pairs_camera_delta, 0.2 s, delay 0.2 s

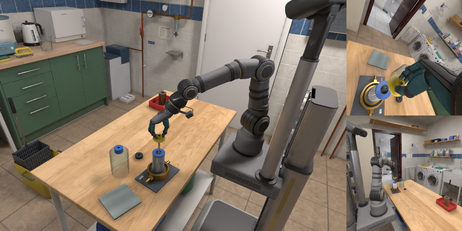R -58 79 893, -7 87 49, -97 7 -25, 15, tips 13 22 104, 18 50 105, 3 49 105. Base. Camera 1558, 6 -86 -50

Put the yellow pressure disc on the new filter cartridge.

position x=+0 y=+4 z=+1 rotation rx=-0.6 ry=-0.2 rz=+0.1 grip=-14 thumb thumb_x=+1 thumb_y=+8 thumb_z=-2 index index_x=+0 index_y=-7 index_z=-2 middle middle_x=+0 middle_y=-2 middle_z=-1 | base forward=+0 left=+0 turn_left=+0.0
